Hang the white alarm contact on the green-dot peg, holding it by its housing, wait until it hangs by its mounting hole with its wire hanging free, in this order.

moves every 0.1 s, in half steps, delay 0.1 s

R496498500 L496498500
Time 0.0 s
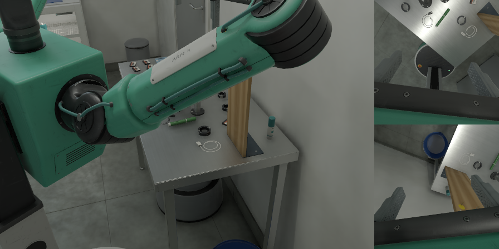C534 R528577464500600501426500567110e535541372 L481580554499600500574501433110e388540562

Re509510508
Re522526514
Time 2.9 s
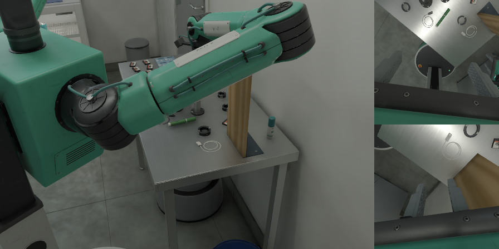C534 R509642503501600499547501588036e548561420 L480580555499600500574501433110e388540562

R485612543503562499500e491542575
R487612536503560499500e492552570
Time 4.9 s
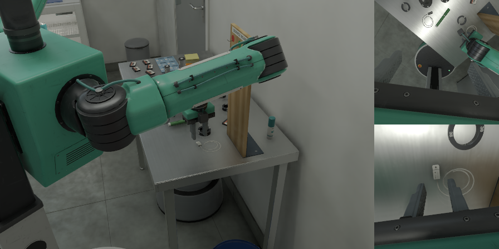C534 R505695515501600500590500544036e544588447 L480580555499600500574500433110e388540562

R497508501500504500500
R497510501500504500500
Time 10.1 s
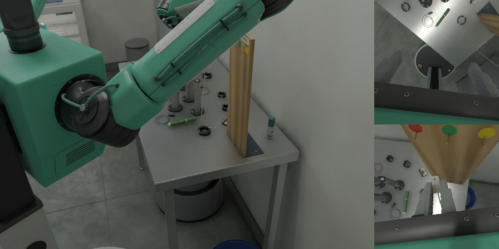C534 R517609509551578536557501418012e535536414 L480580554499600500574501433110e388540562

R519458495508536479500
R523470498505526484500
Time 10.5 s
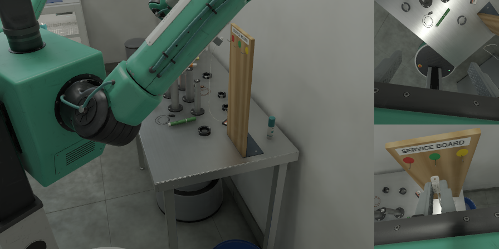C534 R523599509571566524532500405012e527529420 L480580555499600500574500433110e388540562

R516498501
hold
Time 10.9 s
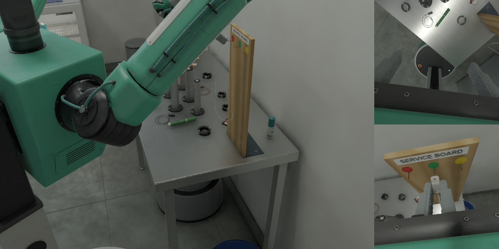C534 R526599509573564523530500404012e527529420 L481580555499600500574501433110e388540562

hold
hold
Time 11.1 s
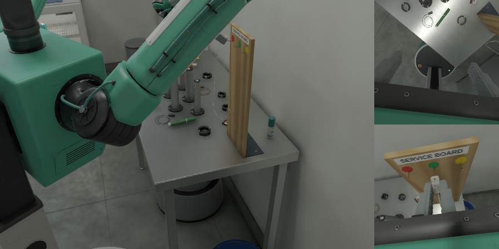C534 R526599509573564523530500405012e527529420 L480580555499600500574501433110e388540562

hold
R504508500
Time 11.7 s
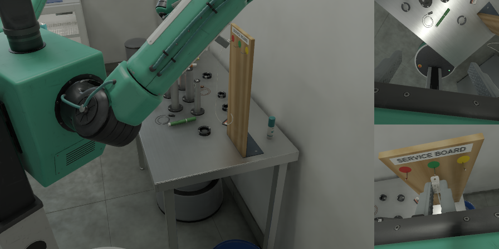C534 R528603511573564522529500404012e528530422 L480580555499600500574501433110e388540562

R512514503
R509508501
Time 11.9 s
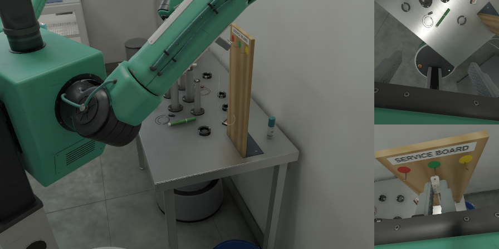C534 R529605511573564522529500404012e528531423 L480580555499600500574500433110e388540562

R506504499
R503502499
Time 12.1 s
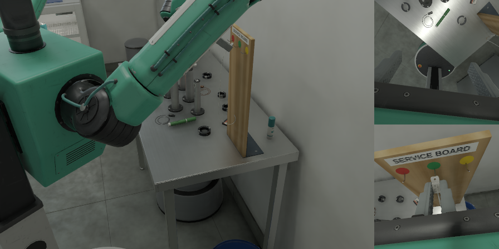C534 R530606512573564522529500404012e529532423 L480580555499600500574501433110e388540562

hold
hold
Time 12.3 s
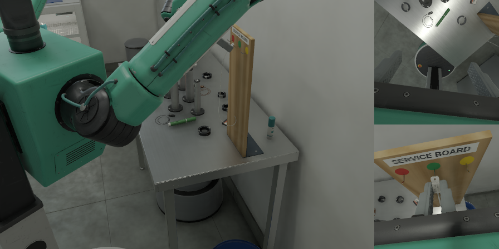C534 R531606512573564522529500404012e529532423 L480580555499600500574501433110e388540562

hold
hold
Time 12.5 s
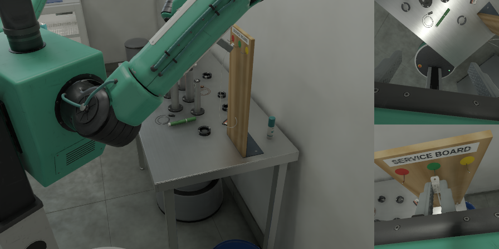C534 R531606512573564522529500404012e529532423 L480580555499600500574501433110e388540562

hold
R499498497500502500500
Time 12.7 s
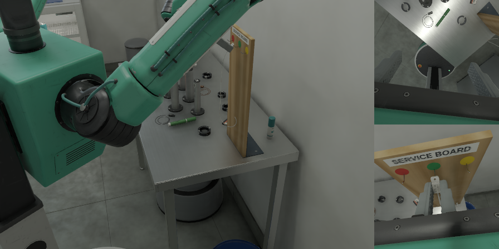C534 R531606512573564522529500404012e529532423 L480580555499600500574501433110e388540562

R501500498
R501502498
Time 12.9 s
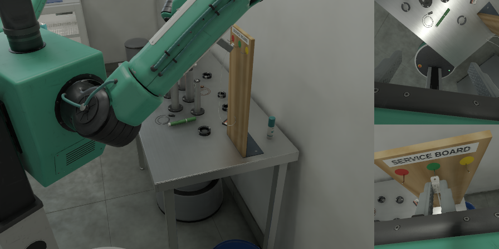C534 R531606512573564521528500404012e529532424 L480580555499600500574501433110e388540562

R503502499
R503502499
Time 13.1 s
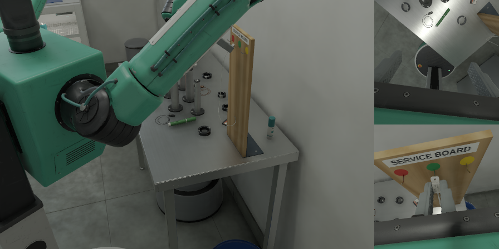C534 R531607512573564521528500404012e530533424 L480580555499600500574500433110e388540562

R503504499501500498500
R504504500503500492500
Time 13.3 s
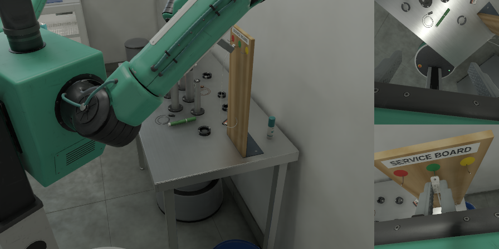C534 R532607512573564521528500404012e530533424 L480580555499600500574501433110e388540562

R504504500506500483500
R504502500508500476500
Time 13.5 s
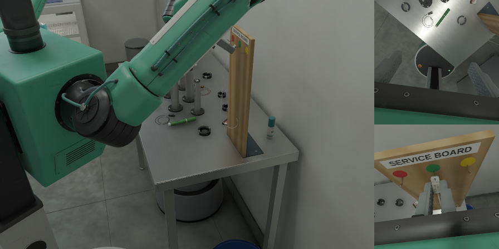C534 R532608512575563522528500404012e530533425 L480580554499600500574501433110e388540562

R503502499507500474500
R502502501508500472500e480496539
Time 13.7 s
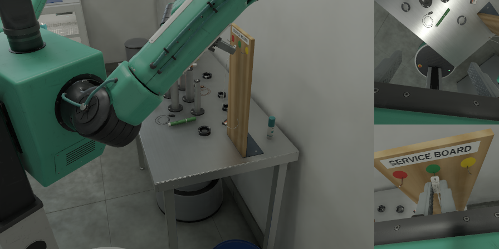C534 R533608512581553524528500404012e529533427 L480580555499600500574501433110e388540562

R504502500509500470500
R504500500508500468500
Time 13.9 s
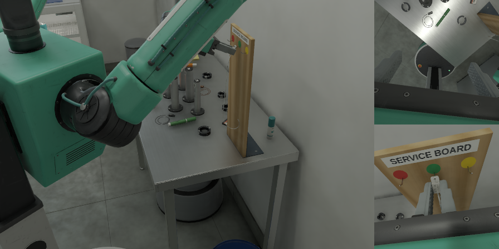C534 R534609513586544525528500404012e526532431 L480580555499600500574501433110e388540562

R506500499508500468500
R506498501507500469500
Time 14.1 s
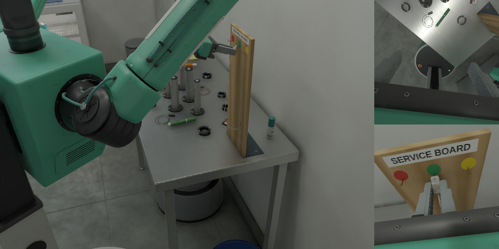C534 R534609513591532527528500404012e524532435 L480580555499600500574501433110e388540562

R506498501508500472500
R504496500506500483500
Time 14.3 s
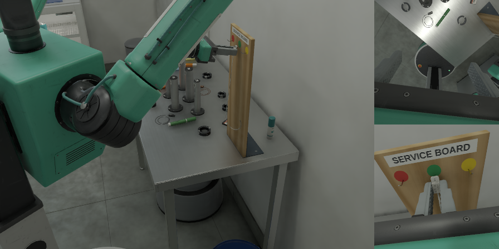C534 R535609513594521528528500404012e522533440 L480580555499600500574501433110e388540562

hold
R499496497501500498500
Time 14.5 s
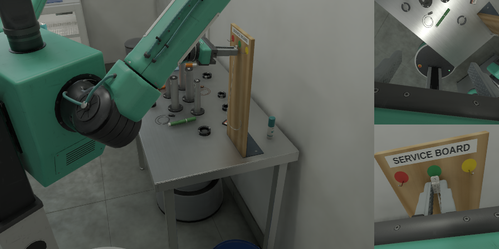C534 R536609513595516528528500404012e521534443 L480580555499600500574501433110e388540562

Re494498506
hold
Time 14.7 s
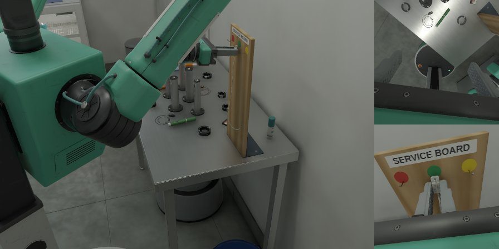C534 R536609513595516528528500404012e521534443 L480580555499600500574501433110e388540562

hold
hold
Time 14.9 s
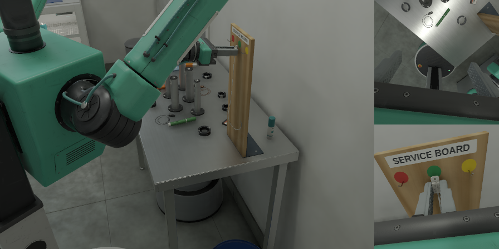C534 R536609513595516528528500404012e520533444 L480580555499600500574500433110e388540562

R498496499500500500533
hold
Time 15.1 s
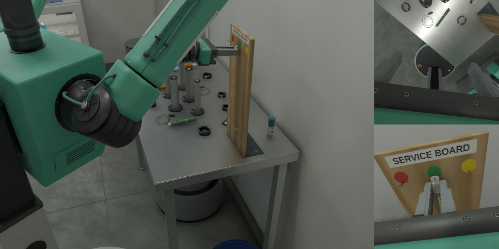C534 R536609513595516528528500404012e520533444 L480580555499600500574500433110e388540562

hold
R498500496
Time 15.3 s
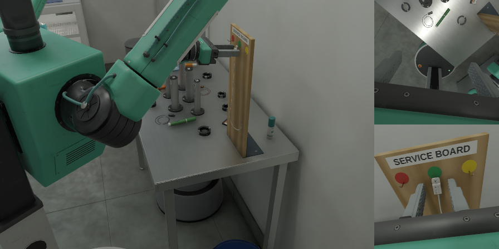C534 R536609513595516528528500404045e520533443 L480580555499600500574500433110e388540562

hold
hold
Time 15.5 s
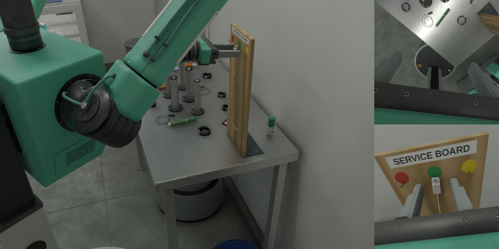C534 R536609513595516528528500404045e520533443 L480580555499600500574500433110e388540562

R497498498
R490498496
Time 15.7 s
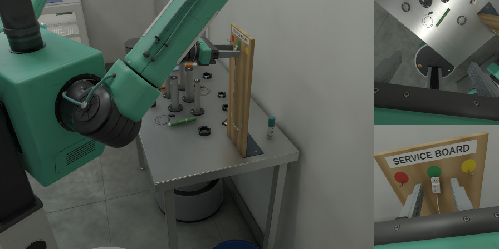C534 R536609513595516528528500404045e520533444 L480580555499600500574500433110e388540562

R481498493
R462500488
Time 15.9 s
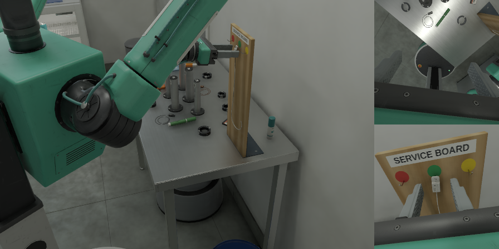C534 R535609513595516528528500404045e520533444 L480580555499600500574500433110e388540562

R442500483499500502500
R425500477500500504500e477496526
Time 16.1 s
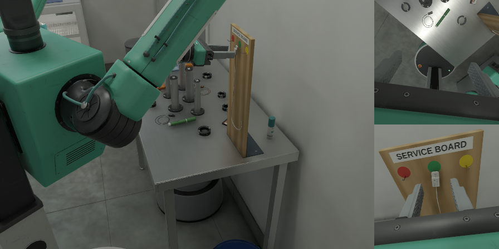C534 R532609512595516528528500404045e519533445 L480580555499600500574501433110e388540562

R414498475500502504500e471496531
R420498476498502503500e474500531
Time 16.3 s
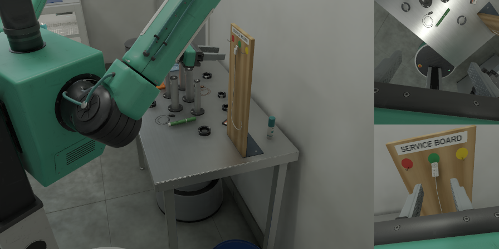C534 R522609509594518528528501404045e517533447 L480580555499600500574501433110e388540562

R433500479498500503500e476500527
R453500485500500504500e475494517
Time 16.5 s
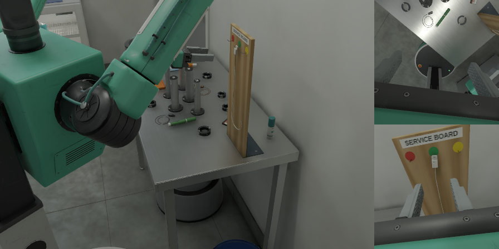C534 R513609507594519527528500404045e514532450 L480580555499600500574500433110e388540562

R471500489e476490511
R487500494e487494506
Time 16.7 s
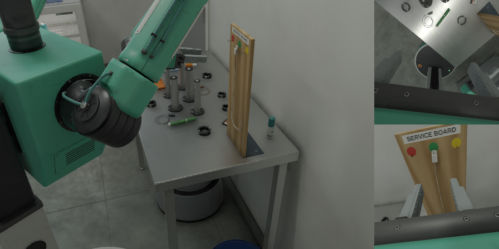C534 R509610505594521528528500404045e511531452 L480580555499600500574500433110e388540562

hold
hold
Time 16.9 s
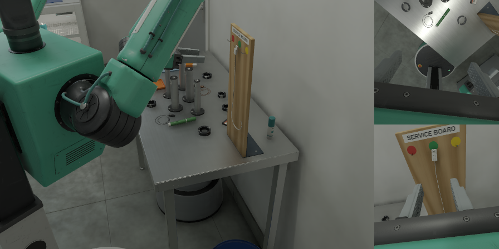C534 R508610505594521528528500404045e509530453 L480580555499600500574500433110e388540562

hold
hold
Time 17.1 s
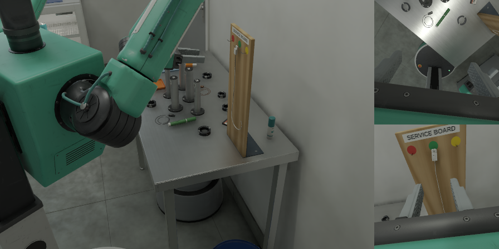C534 R508610505594521527528500404045e509530453 L480580555499600500574500433110e388540562

hold
hold
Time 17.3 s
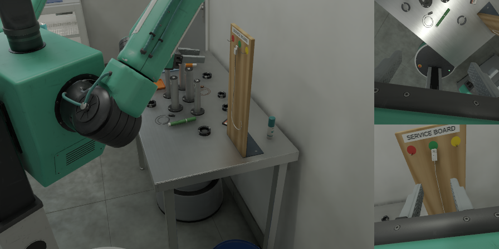C534 R508610505594521527528500404045e509530453 L480580555499600500574500433110e388540562

hold
hold
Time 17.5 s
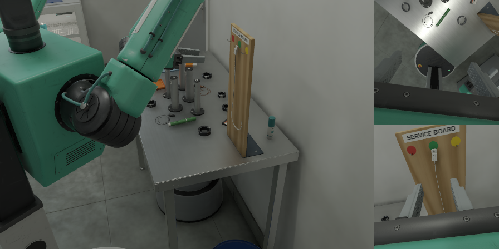C534 R508610505594521527528500404045e509530453 L480580555499600500574500433110e388540562

hold
hold
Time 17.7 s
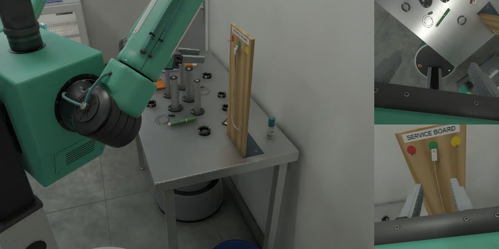C534 R508610505594521527528500404045e509530453 L480580555499600500574500433110e388540562

hold
hold
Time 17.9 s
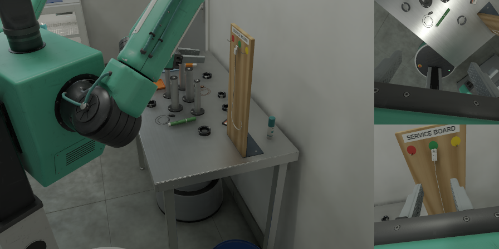C534 R508610505594521527528500404045e509530453 L480580555499600500574500433110e388540562

hold
hold
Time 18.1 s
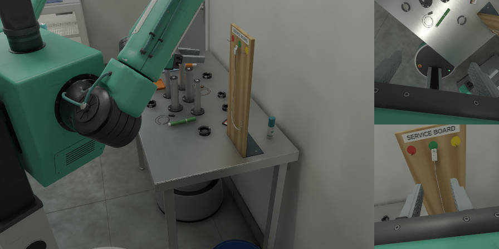C534 R508610505594521527528500404045e509530453 L480580555499600500574500433110e388540562

hold
hold
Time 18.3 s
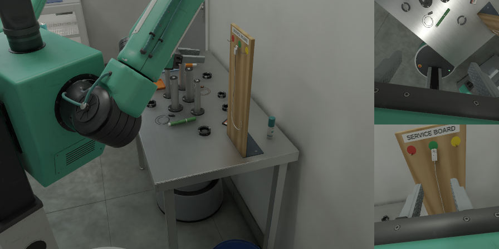C534 R508610505594521527528500404045e509530453 L480580555499600500574500433110e388540562

hold
hold
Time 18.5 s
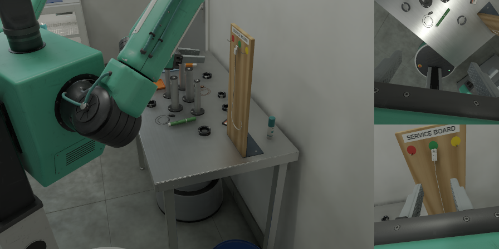C534 R508610505594521527528500404045e509530453 L480580555499600500574500433110e388540562

hold
hold
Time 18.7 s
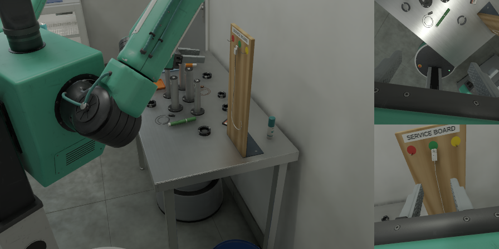C534 R508610505594521527528500404045e509530453 L480580555499600500574500433110e388540562

hold
hold
